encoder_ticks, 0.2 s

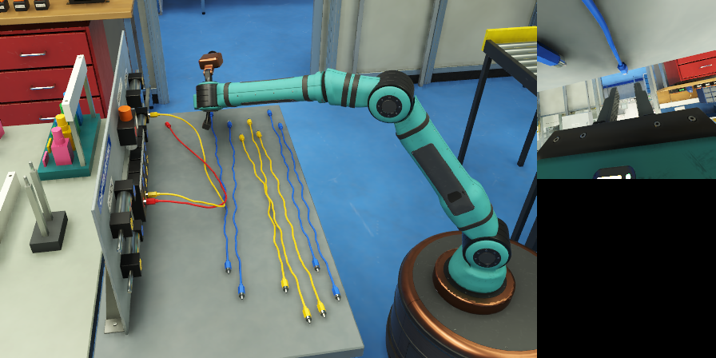R joints 9 33 70 -57 64 88, 1004 -321 902, 20 -80 -57, 97 24 0, 27. Camera 617 1256 1803, 9 -79 -61, -99 -11 0
2151,2424,2841,1395,2775,3049,27

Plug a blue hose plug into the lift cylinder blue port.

2151,2431,2863,1384,2760,3076,27
